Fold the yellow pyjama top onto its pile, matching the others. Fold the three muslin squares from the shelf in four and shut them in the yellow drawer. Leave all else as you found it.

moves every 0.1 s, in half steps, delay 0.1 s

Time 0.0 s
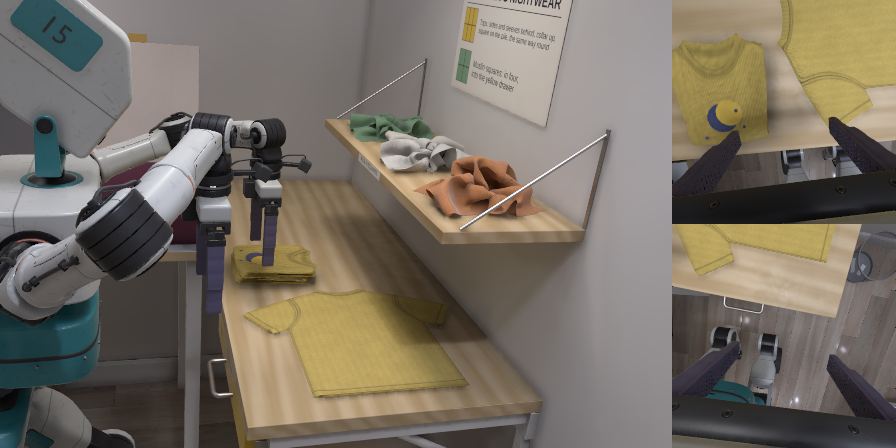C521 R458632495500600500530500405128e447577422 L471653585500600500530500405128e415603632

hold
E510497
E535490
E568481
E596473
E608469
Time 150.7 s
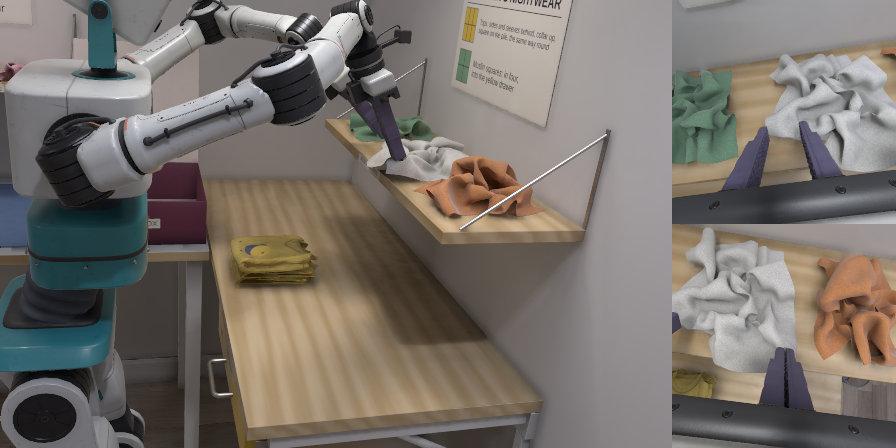C521 R537583552543589512526500403002e487541474 L534583599566573518526501403045e432537636

L527510501500500502492
L523508500500500502500
L518510501500500502500
L514514502500500502500
L512514503
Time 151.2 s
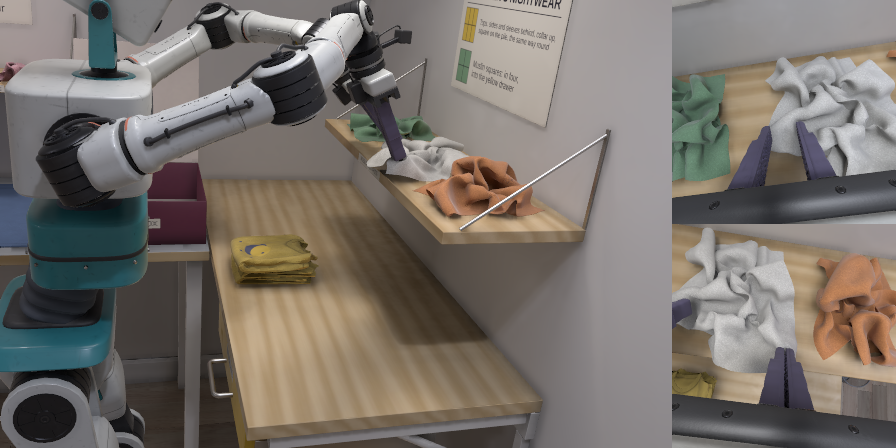C521 R537583552543589512526500403002e487541474 L539585600565574518526501403037e436538634

L510512502
L510510502
L514506503
L519502505
L526500505
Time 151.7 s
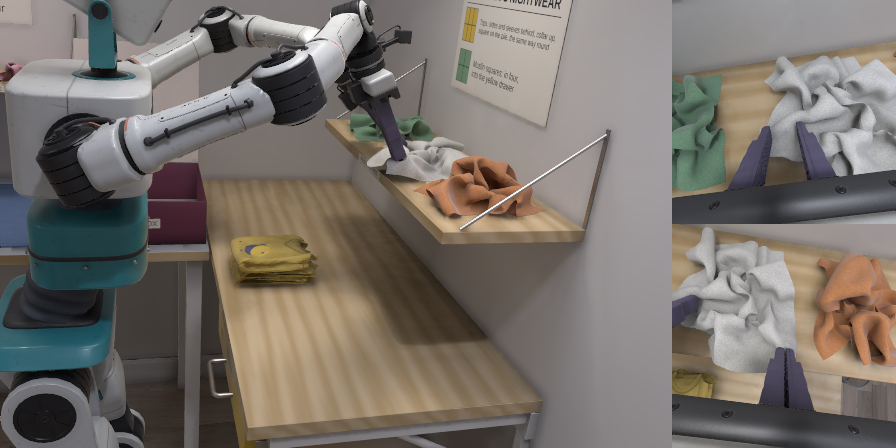C521 R537583552543589512526500403002e487541474 L543588601564574518526500403037e438540632

L530498504
L531498506
L533500507
L531500506
L528498505
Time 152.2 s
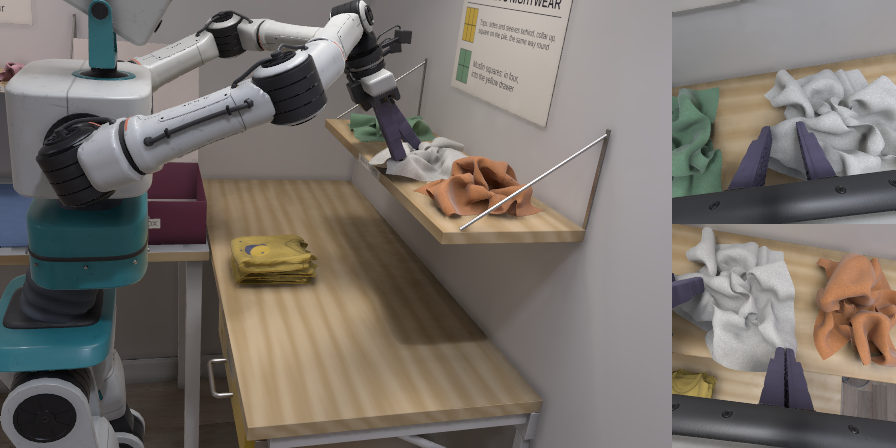C521 R537583552543589512526500403002e487541474 L552588602564575518526500403037e443542628

L520498503
L512496501
L504488501
L496476501500500500503e492484498
L487464501
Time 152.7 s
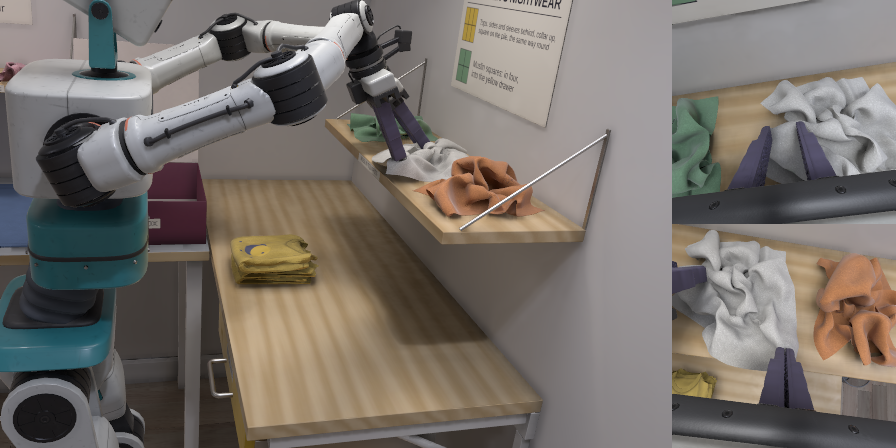C521 R537583552543589512526500403002e487541474 L554585603564575518526500403037e444542626

L481458501
L477464500
L475474500
L472488497500500502500
L466496497499500504503
